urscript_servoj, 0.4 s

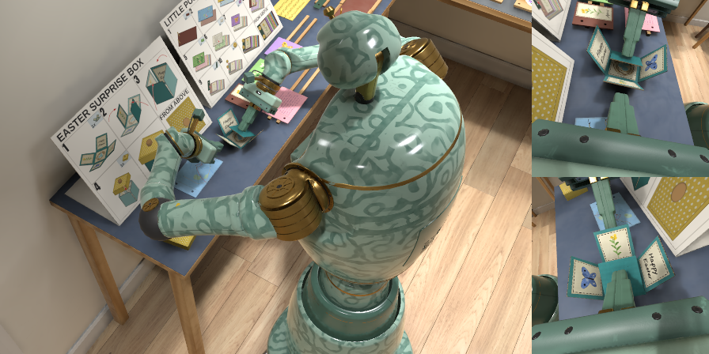R joints 50 42 -66 87 -91 57 -83, 477 -109 33, 5 77 -64, 100 -7 -1, 0. L joints 67 27 -88 80 -88 50 -73, 483 -5 41, -5 -72 -70, -100 6 1, 0. Torso joints 337. Base. Camera -326 817 1464, 36 -47 -81, -79 -62 0
servoj([0.8669, 0.7404, -1.1585, 1.5174, -1.5894, 0.9925, -1.4527]) # right
rq_move(255) # right
servoj([1.1744, 0.4696, -1.5328, 1.3970, -1.5273, 0.8757, -1.2731]) # left
rq_move(255) # left
set_torso([0.337])
set_base([0.000, 0.000, 0.0000])

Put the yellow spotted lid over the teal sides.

servoj([0.8663, 0.7966, -1.1394, 1.5391, -1.5563, 1.0247, -1.4941]) # right
rq_move(254) # right
servoj([1.2114, 0.5665, -1.4912, 1.4991, -1.4855, 0.9226, -1.2837]) # left
